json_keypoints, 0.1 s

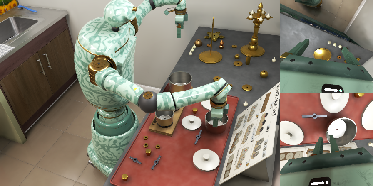R 645 -287 95, -1 8 -100, -1 100 8, 22. L 385 384 187, 0 0 -100, 0 100 0, 110. Base. Camera 628 -1250 1061, -25 73 -63, 96 25 -9
{"right": {"points": [646.3, -296.1, 215.1, 645.1, -307.8, 93.8, 644.7, -265.6, 97.1]}, "left": {"points": [385.3, 384.2, 307.3, 384.9, 449.0, 187.2, 385.2, 319.0, 187.4]}, "base": [0.0, 0.0, 0.000]}

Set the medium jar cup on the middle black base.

{"right": {"points": [648.0, -294.1, 210.5, 647.0, -306.0, 89.2, 646.6, -263.7, 92.5]}, "base": [-0.1, -0.1, 0.000]}
